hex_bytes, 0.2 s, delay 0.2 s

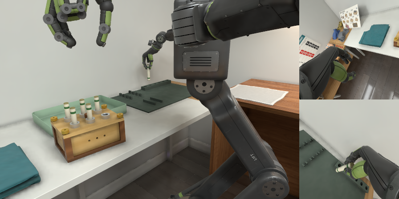R -18 255 1484, 0 100 1, -81 0 59, 9, tips 15 35 124, 24 57 125, 6 61 125, -10 43 56, -22 42 51. L -108 14 380, -1 100 0, 99 1 12, 34, tips 15 -22 125, 24 -71 125, 6 -71 125, -10 -40 66, -21 -39 59. Base. Camera 1192, -1 31 95, 100 3 0

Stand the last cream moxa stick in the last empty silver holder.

A4E7D07C180F814636FFF80080080080C80E8008008008008008008008008008007FD7FD802800800800A65800800800800800800800800800800800800800800800800800800
